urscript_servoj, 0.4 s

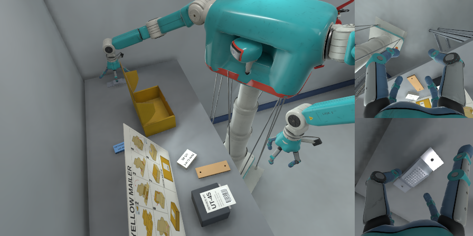R joints -3 61 11 50 61 -72 -95, 232 -782 54, 3 -8 -100, 59 81 -5, 69, tips 0 -41 123, 95 0 110, 0 41 123, -95 0 110. L joints 104 54 -138 138 55 -41 2, 280 259 158, 6 1 -100, 34 94 3, 79, tips 0 46 123, 46 0 123, 0 -46 123, -46 0 123. Torso joints 672. Base. Camera 835 248 891, -49 -44 -75, -61 79 -6
servoj([-0.0595, 1.0715, 0.1909, 0.8674, 1.0664, -1.2650, -1.6663]) # right
rq_move(116) # right
set_thumb([0.000, -0.041, 0.123]) # right
set_index([0.095, 0.000, 0.110]) # right
set_middle([0.000, 0.041, 0.123]) # right
set_ring([-0.095, 0.000, 0.110]) # right
servoj([1.8080, 0.9432, -2.4083, 2.4128, 0.9550, -0.7194, 0.0409]) # left
rq_move(95) # left
set_thumb([0.000, 0.046, 0.123]) # left
set_index([0.046, 0.000, 0.123]) # left
set_middle([0.000, -0.046, 0.123]) # left
set_ring([-0.046, 0.000, 0.123]) # left
set_torso([0.672])
set_base([0.000, 0.000, 0.0000])

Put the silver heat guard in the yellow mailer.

servoj([0.0494, 1.0128, 0.1452, 0.6582, 1.0368, -1.1645, -1.7753]) # right
rq_move(115) # right
set_index([0.097, 0.000, 0.109]) # right
set_ring([-0.097, 0.000, 0.108]) # right
servoj([1.8076, 0.9440, -2.4081, 2.4146, 0.9527, -0.7209, 0.0426]) # left
rq_move(96) # left
set_middle([0.000, -0.047, 0.123]) # left
set_base([0.000, 0.000, -0.0002])
